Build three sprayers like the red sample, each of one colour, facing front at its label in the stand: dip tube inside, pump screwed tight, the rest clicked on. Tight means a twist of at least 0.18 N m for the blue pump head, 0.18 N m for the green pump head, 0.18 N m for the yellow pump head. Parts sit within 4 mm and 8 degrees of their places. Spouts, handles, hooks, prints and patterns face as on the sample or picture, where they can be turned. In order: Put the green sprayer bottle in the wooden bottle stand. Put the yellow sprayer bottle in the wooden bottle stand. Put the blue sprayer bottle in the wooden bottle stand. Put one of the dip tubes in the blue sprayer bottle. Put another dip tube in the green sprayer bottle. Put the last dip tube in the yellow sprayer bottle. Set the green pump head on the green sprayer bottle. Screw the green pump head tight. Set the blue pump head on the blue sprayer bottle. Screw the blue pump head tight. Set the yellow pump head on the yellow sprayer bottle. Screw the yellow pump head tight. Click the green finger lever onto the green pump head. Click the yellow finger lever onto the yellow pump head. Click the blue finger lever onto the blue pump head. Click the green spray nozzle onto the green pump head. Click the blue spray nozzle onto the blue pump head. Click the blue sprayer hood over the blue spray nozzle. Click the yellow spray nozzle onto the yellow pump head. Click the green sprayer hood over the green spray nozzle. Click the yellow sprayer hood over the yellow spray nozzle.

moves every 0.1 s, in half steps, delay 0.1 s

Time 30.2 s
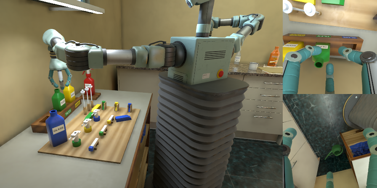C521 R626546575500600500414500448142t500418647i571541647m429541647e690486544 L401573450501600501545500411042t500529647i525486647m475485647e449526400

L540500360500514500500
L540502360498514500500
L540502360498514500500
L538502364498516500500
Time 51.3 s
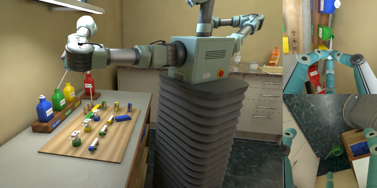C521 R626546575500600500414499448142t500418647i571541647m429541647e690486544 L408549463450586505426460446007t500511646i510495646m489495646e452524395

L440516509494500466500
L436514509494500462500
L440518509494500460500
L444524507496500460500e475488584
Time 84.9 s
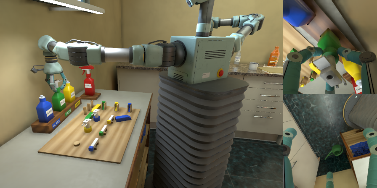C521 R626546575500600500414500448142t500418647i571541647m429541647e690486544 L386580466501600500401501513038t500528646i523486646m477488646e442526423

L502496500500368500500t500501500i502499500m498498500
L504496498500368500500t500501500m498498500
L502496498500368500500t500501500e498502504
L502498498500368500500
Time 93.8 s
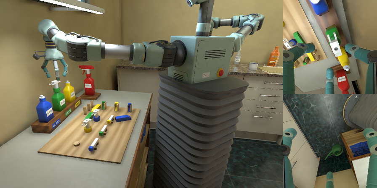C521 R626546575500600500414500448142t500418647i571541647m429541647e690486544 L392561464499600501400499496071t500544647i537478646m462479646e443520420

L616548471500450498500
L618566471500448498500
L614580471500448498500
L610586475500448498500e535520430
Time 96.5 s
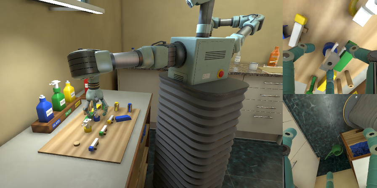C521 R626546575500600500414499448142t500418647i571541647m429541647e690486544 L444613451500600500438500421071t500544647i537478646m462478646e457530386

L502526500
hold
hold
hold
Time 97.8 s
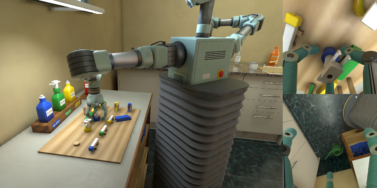C521 R626546575500600500414500448142t500418647i571541647m429541647e690486544 L444618451500600500438501421050t500532647i529483646m471483646e456530388

Lt500495500i496502500m504503500
Lt500495500i496502500m504503500
Lt500495500i496502500m504502500
Lt500495500i496502500m504502500
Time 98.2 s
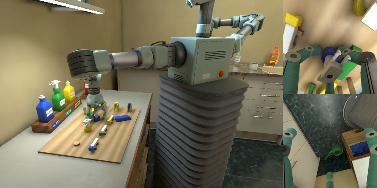C521 R626546575500600500414500448142t500418647i571541647m429541647e690486544 L444618451500600500438501421039t500525647i524486646m475486646e456530388

Lt500495500i496502500m504502500
Lt500499500i496503500m504502500
Lt500499500i500501500m501500500
Lt500493497i493505497m507504497
Lt500487494i486508493m514508493
Lt500483492i481511490m519511490
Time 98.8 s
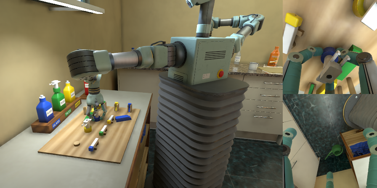C521 R626546575500600500414500448142t500418647i571541647m429541647e690486544 L444618451500600500438501421031t500522647i521488646m479488646e456530388

hold
L500478498
L496442498e514502484
L474414490500496502500e520502474
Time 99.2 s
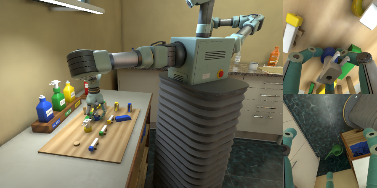C521 R626546575500600500414500448142t500418647i571541647m429541647e690486544 L443614451500600500438500421030t500521646i521488646m480488646e457530386

L442406481500488502500
L412408471500482500500
L396412465500478498500
L388410463500478500500
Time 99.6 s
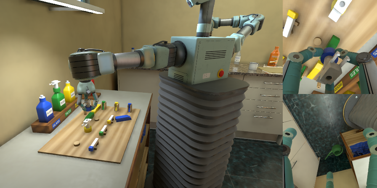C521 R626546575500600500414500448142t500418647i571541647m429541647e690486544 L429596447500600501447501415030t500521646i521488646m480488646e459529383

L386410463498476500500
L386412463498476502500
L384416465498476502500
L382424465500480502500
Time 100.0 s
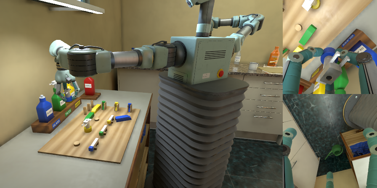C521 R626546575500600500414500448142t500418647i571541647m429541647e690486544 L407580440500600501460501408030t500521646i521488646m480488646e455527389

L380438467500482500500
L394458473498486500500
L418478481498490502500
L448490489498494504500t500485494i482510491m517512491
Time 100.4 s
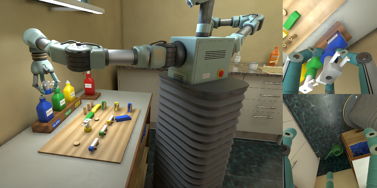C521 R626546575500600500414500448142t500418647i571541647m429541647e690486544 L387572435501600501469501405030t500521646i520488646m480488646e448525403

hold
hold
L502496498498500502500t500488494i485509493m515510492
Lt500490496i488507495m513508494
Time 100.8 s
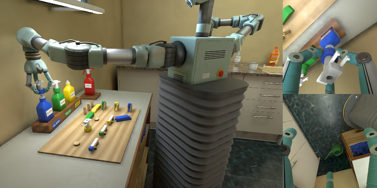C521 R626546575500600500414500448142t500418647i571541647m429541647e690486544 L383572434500600500471500404030t500521646i520487646m479488646e447525405

hold
hold
hold
L504496500
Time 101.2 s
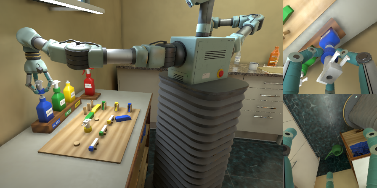C521 R626546575500600500414500448142t500418647i571541647m429541647e690486544 L383572434500600500471500404030t500521647i520487646m479488646e447525406

L506496500
hold
hold
hold
L502506498500502500500
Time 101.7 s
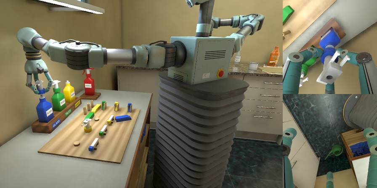C521 R626546575500600500414500448142t500418647i571541647m429541647e690486544 L383572434500600500471500404030t500521647i520487646m479488646e447525405

L502516498498504500500i489508494
L502526496
L502530498
L504526498
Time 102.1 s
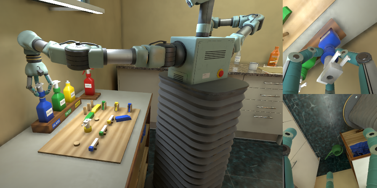C521 R626546575500600500414500448142t500418647i571541647m429541647e690486544 L383576434500600499469499405030t500521647i520488646m479488646e447526405

L504518500
L504508500
hold
Lt500487494i486508494m514509493
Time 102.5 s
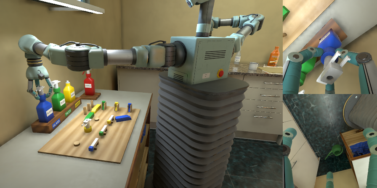C521 R626546575500600500414500448142t500418647i571541647m429541647e690486544 L383579434500600499469499405030t500521647i521488646m479488646e447527405

Lt500486494i485509493m516510492
Lt500485493i483510492m518511491
L502500498500504500500
L502500498500522500500i484510492m517510491
L502500498500548500500t500486494i484510493m516510492
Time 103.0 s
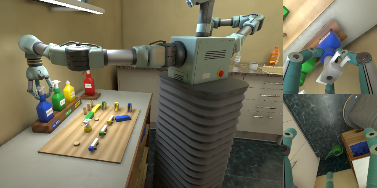C521 R626546575500600500414500448142t500418647i571541647m429541647e690486544 L383579434500600499468499405030t500521646i520488646m480488646e447527405

L502500498500584500500
L502500498500612500500
L502500498500628500500t500487494i485510493
L502500498500632500500
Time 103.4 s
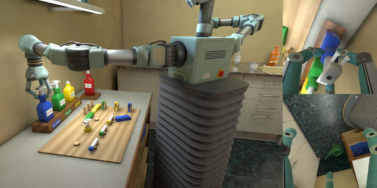C521 R626546575500600500414500448142t500418647i571541647m429541647e690486544 L383579434499600500422499437029t500521646i520488646m479488646e447527404

L502500498500634500500
L502500498500636502500
L500500498500636502500
L500500496500632500500
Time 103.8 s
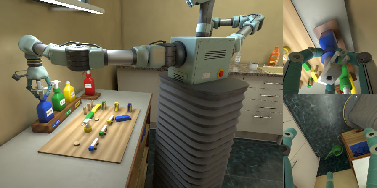C521 R626546575500600500414500448142t500418647i571541647m429541647e690486544 L383579434499600500400499507030t500521646i520488646m479489646e447527404

L502500496500612500500i486509493m516509492
L502500498500588500500
L502500498500554502500
hold
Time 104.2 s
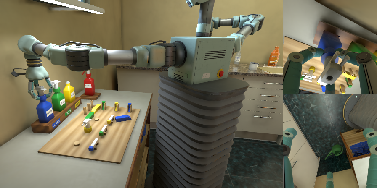C521 R626546575500600500414500448142t500418647i571541647m429541647e690486544 L383579434500600501435499576030t500521646i520488646m479489646e447527404

L502500496
hold
hold
L502498498498496498500t500493497i493505497m508504497
L504494500498488498500t500501500i499500500m501500500
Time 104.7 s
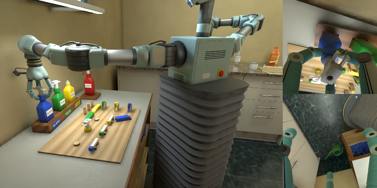C521 R626546575500600500414499448142t500418647i571541647m429541647e690486544 L383579434499600501439499579030t500521646i520488646m479489646e447527404

L504494502498464498500t500501500i501499500m499499500
L502494500500436500500t500502500i502499500m498499500
L502496500500406500500t500503500i503498500m497499500
L504496500500386500500t500506500i504497500m496498500
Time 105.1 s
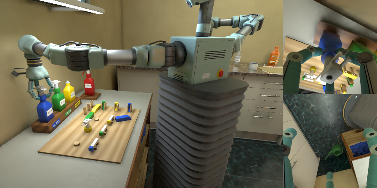C521 R626546575500600500414500448142t500418647i571541647m429541647e690486544 L383579434500600500419500559035t500524647i523487646m477487646e447527405

L504496500500374500500t500506500i504498500
L504496500500372500500t500503500i502499500m499499500
L502496498500370500500
L502496500500370500500
